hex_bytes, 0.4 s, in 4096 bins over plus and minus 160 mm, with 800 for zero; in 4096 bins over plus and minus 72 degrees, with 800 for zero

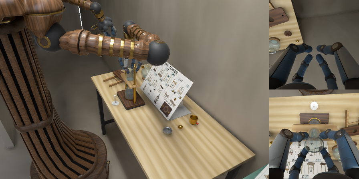R -28 658 1171, 0 100 -1, 37 1 93, 53, tips 0 -36 178, 37 0 178, 0 36 178, -36 0 178. L -195 593 1644, 32 86 39, -89 13 43, 26, tips 0 25 178, 21 0 178, 0 -21 178, -21 0 178. Base. Camera 1642, 0 58 82, 100 0 0

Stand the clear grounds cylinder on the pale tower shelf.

7FD805792800800800B2A8007DC8058407FE8088008378087C77FF80AAB05C58B37F283D7FEDC58008148168688008278007AB82C79D80082D800800800
